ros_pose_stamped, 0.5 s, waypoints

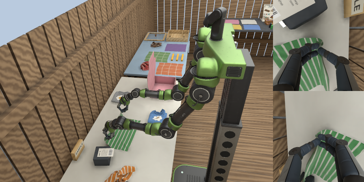R 714 -198 106, 34 0 -94, -89 -33 -32, 0, tips 0 -4 141, 12 6 144, -12 6 145. L 732 115 101, 34 0 -94, 88 -35 32, 0, tips 0 6 142, 12 -6 144, -12 -7 144. Base. Camera 152 1161 1299, 24 -79 -56, -97 -24 -7
right_pose: {position: {x: 0.7137, y: -0.1981, z: 0.1059}, orientation: {x: -0.802, y: 0.572, z: -0.141, w: 0.100}}
right_gripper: {position: 0.0000}
right_thumb: {thumb_x: 0.0000, thumb_y: -0.0041, thumb_z: 0.1411}
right_index: {index_x: 0.0115, index_y: 0.0065, index_z: 0.1445}
right_middle: {middle_x: -0.0115, middle_y: 0.0063, middle_z: 0.1446}
left_pose: {position: {x: 0.7324, y: 0.1147, z: 0.1009}, orientation: {x: 0.809, y: 0.562, z: 0.143, w: 0.101}}
left_gripper: {position: 0.0000}
left_thumb: {thumb_x: 0.0000, thumb_y: 0.0065, thumb_z: 0.1416}
left_index: {index_x: 0.0115, index_y: -0.0063, index_z: 0.1440}
left_middle: {middle_x: -0.0115, middle_y: -0.0072, middle_z: 0.1442}
base: {forward: 0.0000, left: 0.0000, turn_left: 0.000}

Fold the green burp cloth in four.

right_pose: {position: {x: 0.6765, y: -0.1946, z: 0.0893}, orientation: {x: -0.800, y: 0.581, z: -0.122, w: 0.089}}
right_thumb: {thumb_x: 0.0000, thumb_y: 0.0099, thumb_z: 0.1329}
right_index: {index_x: 0.0115, index_y: -0.0076, index_z: 0.1375}
right_middle: {middle_x: -0.0115, middle_y: -0.0071, middle_z: 0.1379}
left_pose: {position: {x: 0.7023, y: 0.1185, z: 0.0842}, orientation: {x: 0.812, y: 0.564, z: 0.121, w: 0.086}}
left_thumb: {thumb_x: 0.0000, thumb_y: -0.0091, thumb_z: 0.1331}
left_index: {index_x: 0.0115, index_y: 0.0063, index_z: 0.1382}
left_middle: {middle_x: -0.0115, middle_y: 0.0061, middle_z: 0.1380}
base: {forward: 0.0000, left: -0.0001, turn_left: 0.000}
